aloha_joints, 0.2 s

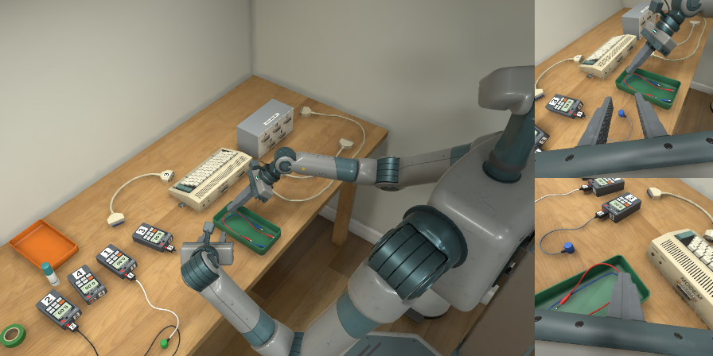R joints 44 0 -50 69 -134 56 -19, 720 176 61, 33 63 -71, 88 -47 0, 0. L joints 11 16 29 120 61 -100 141, 570 345 191, 62 -54 -58, -66 -75 0, 41. Torso joints 777. Base. Camera -106 735 1181, 54 -47 -70, -66 -75 0
[0.196, 0.284, 0.514, 2.086, 1.060, -1.750, 2.462, 0.32, 0.773, 0.006, -0.871, 1.201, -2.330, 0.971, -0.336, 0.00, 0.777, 0.000, 0.000, 0.000]

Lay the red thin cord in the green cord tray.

[0.196, 0.284, 0.514, 2.086, 1.060, -1.750, 2.462, 0.32, 0.768, 0.007, -0.869, 1.202, -2.347, 0.967, -0.318, 0.00, 0.777, 0.000, 0.000, 0.000]
